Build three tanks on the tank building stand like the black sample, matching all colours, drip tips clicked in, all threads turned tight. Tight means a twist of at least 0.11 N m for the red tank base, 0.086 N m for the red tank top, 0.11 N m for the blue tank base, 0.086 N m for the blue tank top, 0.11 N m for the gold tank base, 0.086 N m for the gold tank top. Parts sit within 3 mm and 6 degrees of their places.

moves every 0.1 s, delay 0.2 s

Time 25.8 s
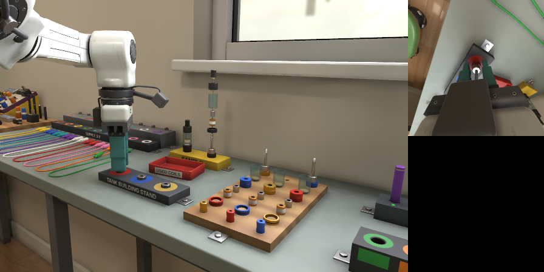C512 R457554412500600500467500594029e446484331

R500499500500442501500
R500499500500446501500
R501500499500466500500
R500500500500487500500
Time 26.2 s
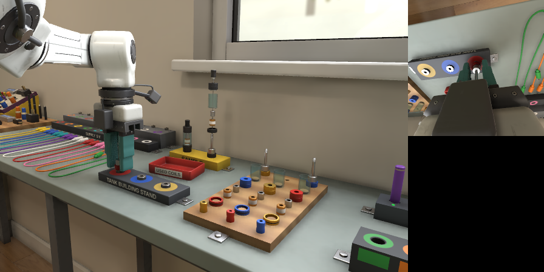C512 R457554412500600500408500539029e450488330

hold
hold
hold
hold
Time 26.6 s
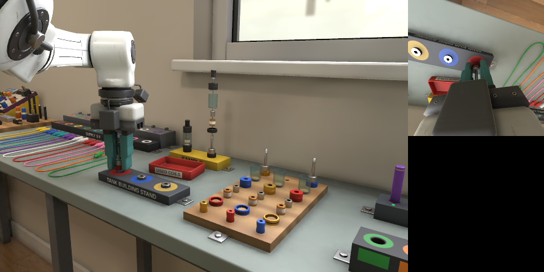C512 R457555412500600500402500519020e450488330

R501499500501523500490e495496500
R501499500501547500500
R500499500500557500500
R500499500500558500500e491491505
R500499500500558499500
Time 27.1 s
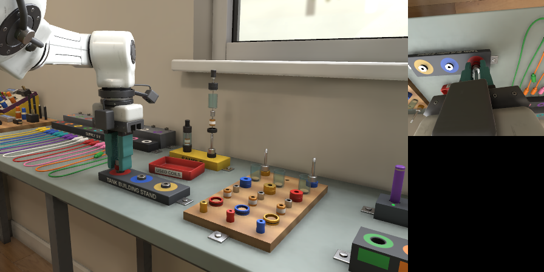C512 R457555412500600500425500566020e448486330

R501499500500558499500
R501499500500558500500
R501499500500558500500e493490504
R501499500499557500500
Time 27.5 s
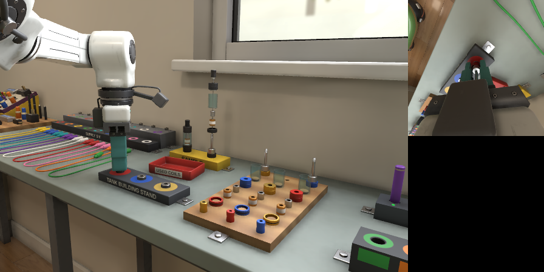C512 R457555412500600500499500600020e445483331

R500499500499557500500
R500499500500558500500
R500499499500558500500e493491503
R500499499500558500500
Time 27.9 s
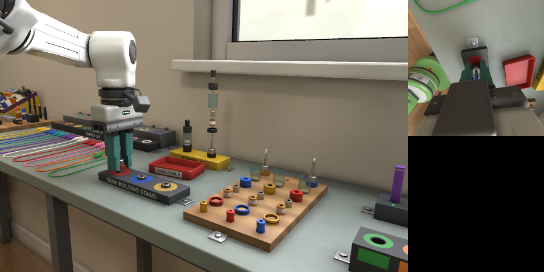C512 R457555412500600500573500568020e443480332

R500499499499558500500
R500499499499558500500
R500499499499558500500e496492504
R500499499500558500500
